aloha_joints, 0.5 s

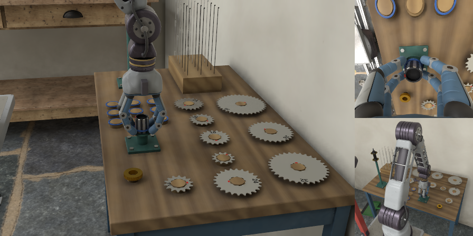R joints 0 28 128 3 25 -1, 727 3 56, -2 2 -100, 100 -3 -2, 28, tips 19 -23 147, 18 22 146, -18 21 147, -18 -22 147. Torso joints 320. Base. Camera 598 -937 519, 20 88 -42, 98 -22 1
[0.006, 0.490, 2.238, 0.051, 0.433, -0.021, 0.22, 0.019, -0.023, 0.147, 0.018, 0.022, 0.146, -0.018, 0.021, 0.147, -0.018, -0.022, 0.147, 0.320, 0.000, 0.000, 0.000]

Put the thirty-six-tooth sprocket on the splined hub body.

[0.006, 0.491, 2.238, 0.051, 0.433, -0.020, 1.00, 0.019, -0.101, 0.128, 0.018, 0.101, 0.130, -0.018, 0.101, 0.129, -0.018, -0.102, 0.129, 0.320, 0.000, 0.000, 0.000]
